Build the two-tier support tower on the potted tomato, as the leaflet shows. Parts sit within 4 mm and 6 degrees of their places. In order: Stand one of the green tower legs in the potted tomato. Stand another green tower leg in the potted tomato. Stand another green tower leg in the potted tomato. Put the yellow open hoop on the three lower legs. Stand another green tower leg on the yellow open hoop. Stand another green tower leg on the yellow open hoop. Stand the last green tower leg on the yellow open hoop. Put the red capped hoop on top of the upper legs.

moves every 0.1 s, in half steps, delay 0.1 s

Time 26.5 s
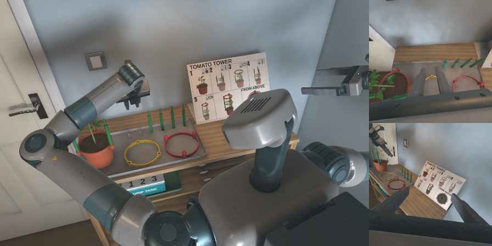C539 R609636467431537563565492576128e681690410 L438666481481581555594500534030e396632385

L563576563503512500500
L542558543503508500500
L523534523
hold
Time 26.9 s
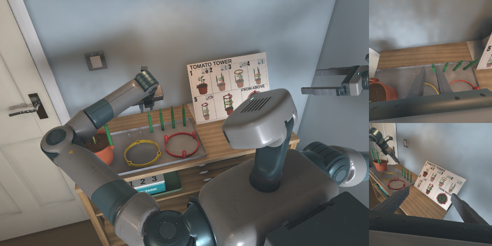C539 R609636467431537563565492576128e681690410 L448677491484581557596500528030e401639393

hold
hold
hold
L494518512
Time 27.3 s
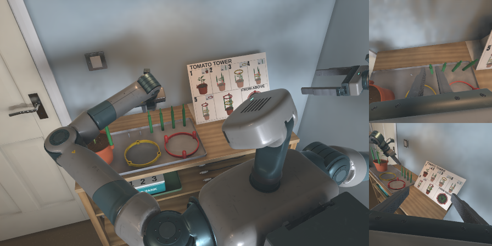C539 R609636466431537563565492576128e681690410 L449678492484580558596499528030e401639393

L491538527501500502500
L487554538
L487558541
L489548534
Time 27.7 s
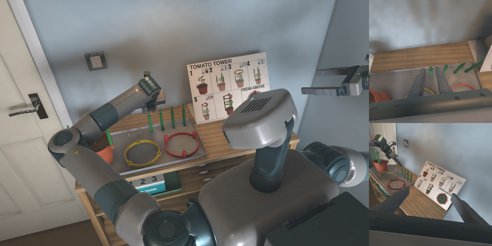C539 R609636467431537563565492576128e681690410 L448685496483580558596500528030e402642394

L491536525
L494520512
hold
hold
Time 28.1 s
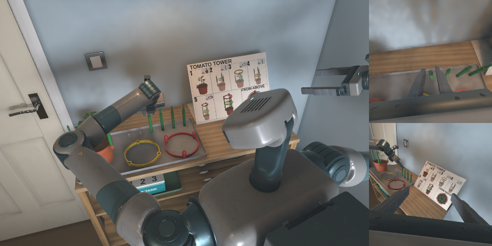C539 R609636467431537563565492576128e681690410 L446690501483580558596500528030e404646396

L499500498500500500470
hold
hold
hold
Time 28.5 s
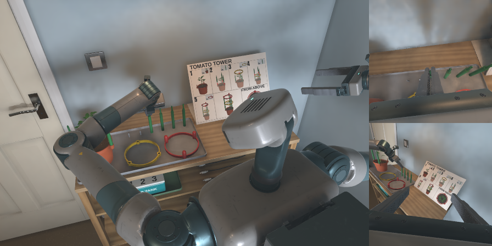C539 R609636466431537563565492576128e681690410 L446691501483580558596500528006e404646396

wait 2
L499470496
L496442495
L483418491
L462414481500496500500e488448482
L432416469500492500500
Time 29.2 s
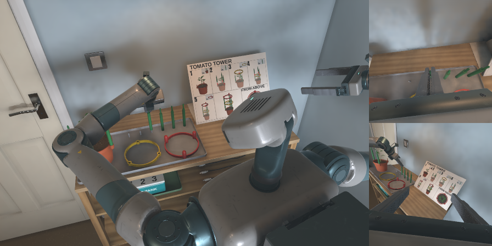C539 R609636467431537563565492576128e681690410 L446684501483580558596500528006e404643396

L408416458500488500500
L390420452500486500500
L382422448500484500500
L378426446500484500500
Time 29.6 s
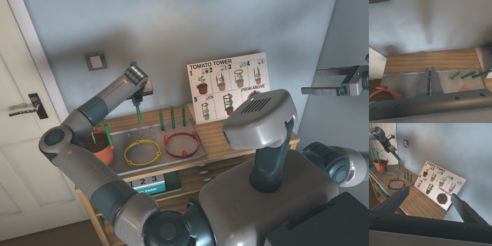C539 R609636466431537563565492576128e681690410 L433671495480580557595500532006e399635389

L378428446500484500500
L377432445500484500500
L374436444500484500500
L374442444500482500500
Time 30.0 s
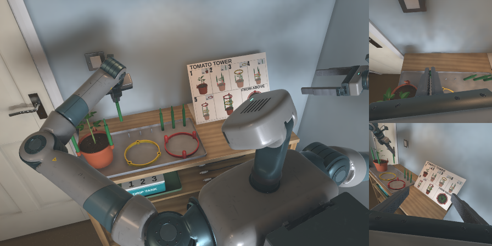C539 R609636466431537563565492576128e681690410 L414659487476580555591500541006e392631379

L377452445500482500500e472480443
L395472451500486500500
L418492461501490502500
L450504476500494503500
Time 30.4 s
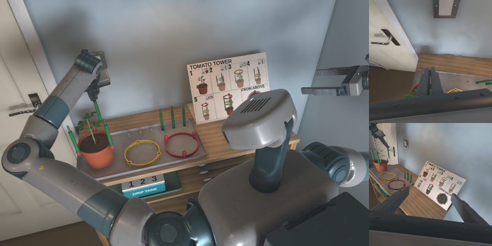C539 R609635466431537563565492576128e681690410 L394651479471580552587499549006e387628369

L474504487
L491500495
L498498497500498500500
hold
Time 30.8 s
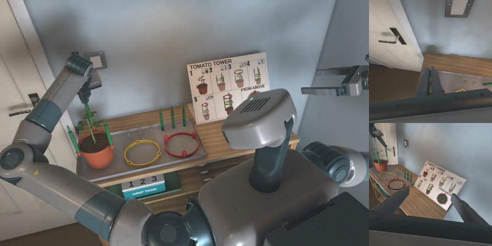C539 R609636467431537563565492576128e681690410 L388652476469580551586501551006e385628366

hold
hold
L500506497
L500514497
L500522497502500499500
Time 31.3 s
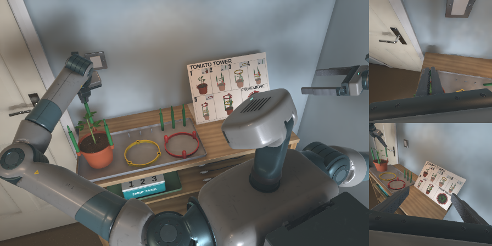C539 R609636466431537563565492576128e681690410 L388652476469580551586500552006e385629366

L500526497
L499532496
L500538497
L500542497
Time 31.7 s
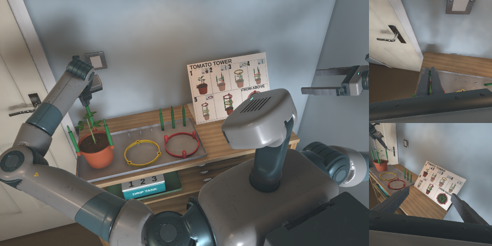C539 R609636466431537563565492576128e681690410 L388656476469580552585500552006e384631365

L500538497
L500526497
hold
hold
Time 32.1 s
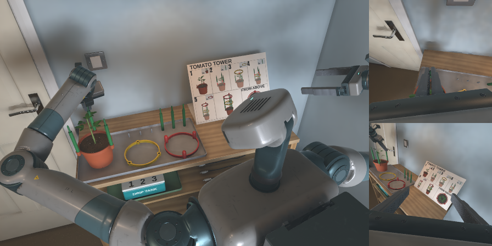C539 R609636467431537563565492576128e681690410 L388663476469580552586500552006e383634364

hold
hold
L498502497499500498514
L498502497499500498510
hold
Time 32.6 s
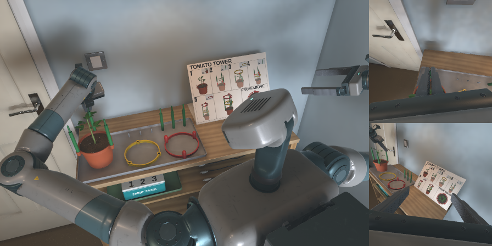C539 R609636466431537563565492576128e681690410 L388663476469580552586500552020e383635364

L500498497
L500480497
L500452497
L503424498
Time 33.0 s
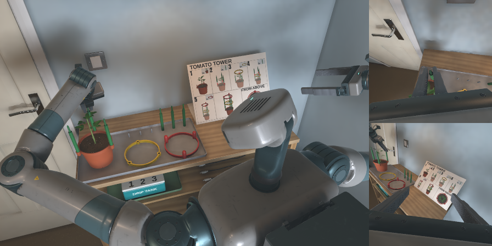C539 R609636466431537563565492576128e681690410 L388663476469580551586500552016e384634365

L510410497
L533420494500502500500
L567442491
L598472486500502500500e516472520
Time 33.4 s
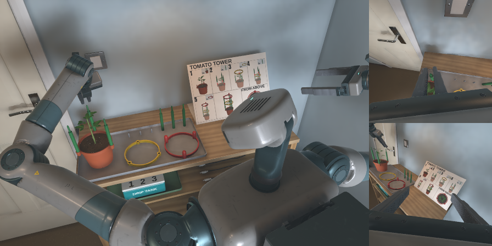C539 R609636466431537563565492576128e681690410 L389651476470580551586500552016e385628366

L622498483499504498500
L632520480497504500500
L633536481
L632550482497504500500
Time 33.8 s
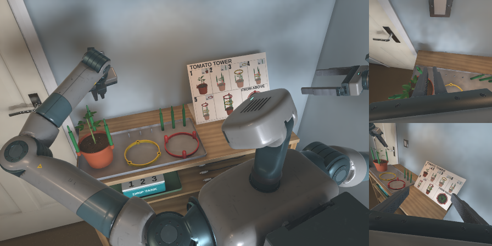C539 R609636466431537563565492576128e681690410 L409649474470580552587500550016e389625371

L629560482499504498500
L623568481498504497500
L618576481498504497500
L612586483e528526552
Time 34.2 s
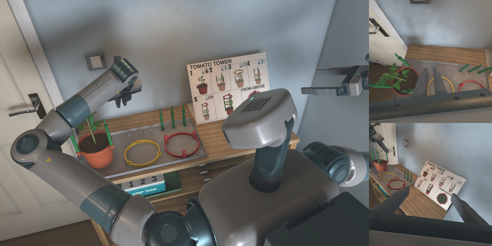C539 R609636467431537563565492576128e681690410 L428658471471581552587500549016e392627377

L606592485499504498500
L598602486
L588608486499504498500
L576618486
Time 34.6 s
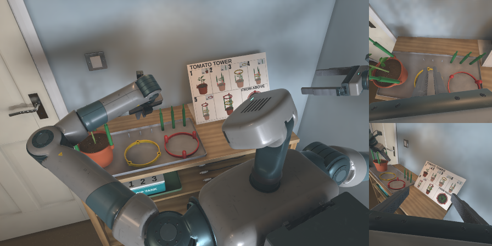C539 R609636467431537563565492576128e681690410 L447674469473581552588500547016e397634388

L561624490499502498500
L547622491
L529612492e513568520
L516586495e507548509
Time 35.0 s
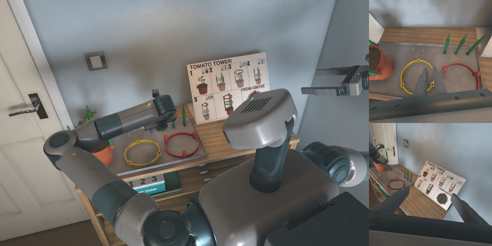C539 R609636467431537563565492576128e681690410 L457694468473582551589500546016e401646393

L506552495e502532503
Le501512502
hold
hold
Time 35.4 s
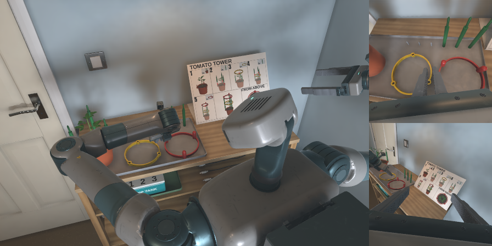C539 R609636466431537563565492576128e681690410 L459703467474582551589500546016e401650394

hold
hold
hold
L498496497
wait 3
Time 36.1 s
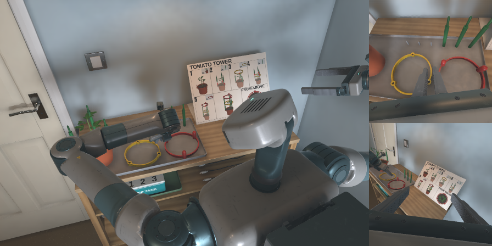C539 R609636466431537563565492576128e681690410 L459703467474582551589500546016e401649393

L495520507
L491542515
L486562521
L486564521
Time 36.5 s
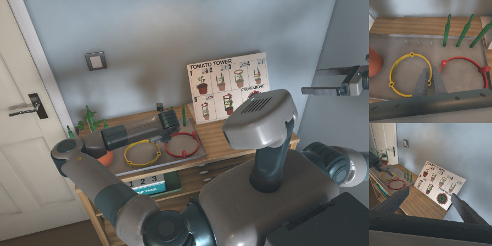C539 R609636466431537563565492576128e681690410 L458707469474582551589500546016e401651393

L488556517
L492542512
L495524507
hold
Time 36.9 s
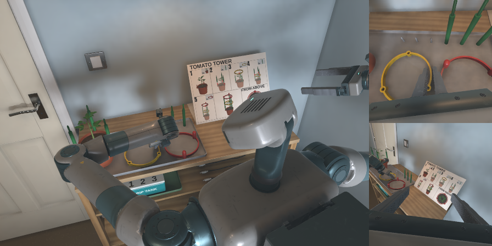C539 R609636467431537563565492576128e681690410 L456716472474582551589500546016e402658393

hold
L499500498500500500484
hold
hold
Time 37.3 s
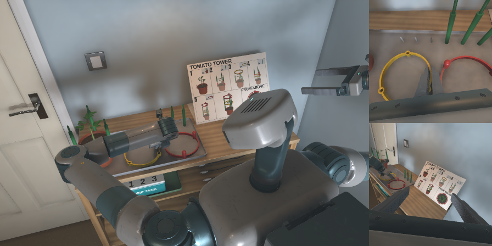C539 R609636466431537563565492576128e681690410 L456717473474582551589500546005e402658393

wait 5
L500500497
hold
hold
L500470497
L500438497
Re498500501 L499400498e498438504
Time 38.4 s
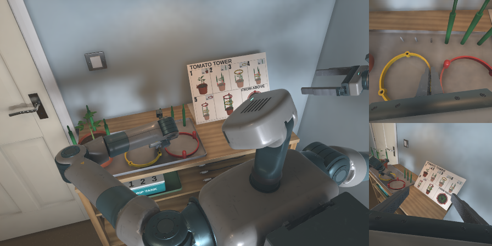C539 R609636467431537563565492576128e681690410 L456716473474582551589500546004e402658393

Re498498501 L499380498e500424503
L499368498e502418503
L499362498e503416500
L498360497e507412499
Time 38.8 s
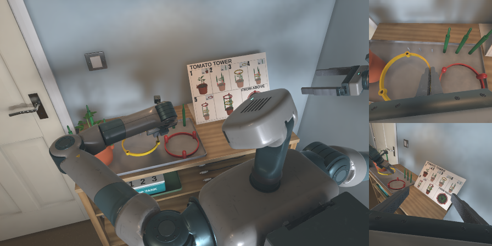C539 R609636466431537563565492576128e681690410 L456694473474582551589500546004e401644394

L495358497
L491356495
L485358494500502500500
L478358492
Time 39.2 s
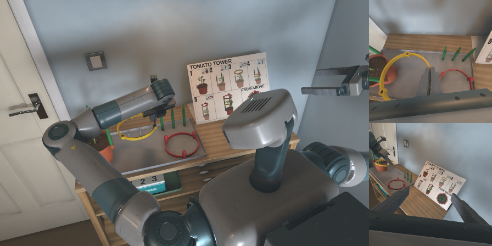C539 R609636467431537563565492576128e681690410 L455674473474582551589500546004e402633393

L473360491
L464360490500502500500
L458364490500504500500
L446368487500506500500
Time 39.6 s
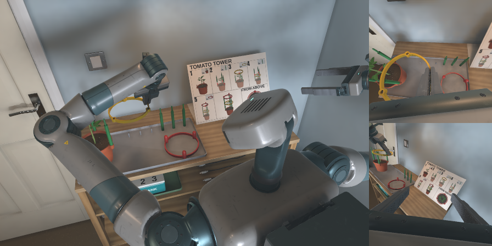C539 R609636466431537563565492576128e681690410 L451652472475582551589500545004e402621389

L436374484501506502500
L420386479501506502500
L406402478501508502500
L390432475502510499500e459488433
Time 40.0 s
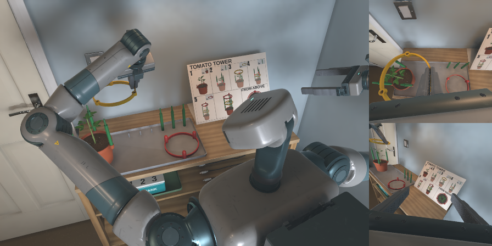C539 R609636466431537563565492576128e681690410 L440632469476582552591500541004e400613383

L379466473502510499500
L381514472502510499500
L390556475501508502500
L413594480501506502500
